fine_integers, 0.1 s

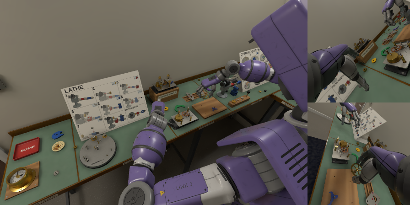R 529 -124 120, 1 5 -100, 48 87 5, 45, tips 16 17 124, 24 77 125, 6 77 126, -10 41 62. L 527 205 117, 42 -19 -89, -75 48 -45, 96, tips 15 12 123, 24 -105 124, 6 -106 125, -10 -40 66. Base. Camera 31 498 713, 66 -34 -67, -46 -89 0
52895,-12433,12049,-7831,-30397,-751,4516,1563,1661,12388,2380,7691,12533,623,7663,12558,-975,4110,6247,52656,20466,11716,-13616,24545,-5456,9600,1510,1229,12299,2391,-10540,12435,608,-10620,12529,-977,-3992,6591,0,0,0

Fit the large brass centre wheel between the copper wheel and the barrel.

52248,-9010,11949,-3109,-31188,-866,4139,1593,1883,12363,2351,7581,12512,624,7565,12541,-973,4112,6239,52656,20461,11724,-13608,24544,-5432,9600,1501,1196,12309,2354,-10556,12428,546,-10622,12529,-979,-3992,6581,4,6,-1
